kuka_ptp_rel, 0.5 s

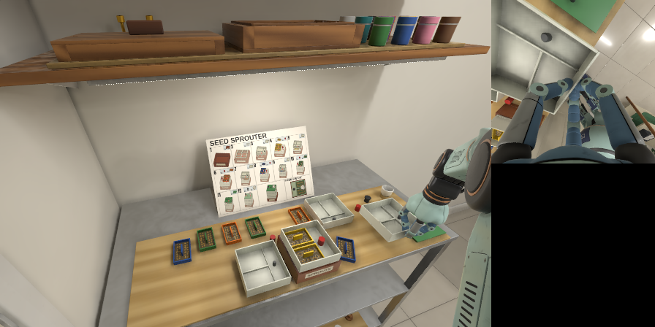R joints 50 30 88 12 54 122, 356 -419 104, 6 -1 -100, -100 -2 -6, 0, tips 0 -8 146, 5 5 146, -5 5 145. Torso joints 235. Base. Head -16 34. Camera 60 185 662, 80 -23 -56, -28 -96 0

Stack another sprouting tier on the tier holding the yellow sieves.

PTP_REL {A1 -0.16, A2 -1.45, A3 0.47, A4 0.22, A5 0.90, A6 -4.28}
GRIP(40.1)
